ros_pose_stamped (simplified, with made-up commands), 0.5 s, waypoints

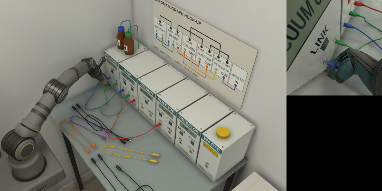R 642 294 53, 51 61 -61, 3 -72 -69, 1, tips 15 29 90, 15 48 92, 6 38 53. Base. Camera 21 -898 1163, 44 59 -68, 79 -61 -1
pose: {position: {x: 0.6416, y: 0.2942, z: 0.0533}, orientation: {x: -0.893, y: 0.083, z: -0.251, w: 0.365}}
gripper: {position: 0.0009}
thumb: {thumb_x: 0.0152, thumb_y: 0.0294, thumb_z: 0.0899}
index: {index_x: 0.0154, index_y: 0.0481, index_z: 0.0918}
middle: {middle_x: 0.0056, middle_y: 0.0376, middle_z: 0.0529}
base: {forward: 0.0000, left: 0.0000, turn_left: 0.000}

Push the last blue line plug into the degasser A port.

pose: {position: {x: 0.6533, y: 0.2954, z: 0.0549}, orientation: {x: -0.892, y: 0.082, z: -0.252, w: 0.365}}
gripper: {position: 0.0000}
thumb: {thumb_x: 0.0178, thumb_y: 0.0482, thumb_z: 0.0789}
index: {index_x: 0.0193, index_y: 0.0289, index_z: 0.0786}
middle: {middle_x: 0.0056, middle_y: 0.0377, middle_z: 0.0536}
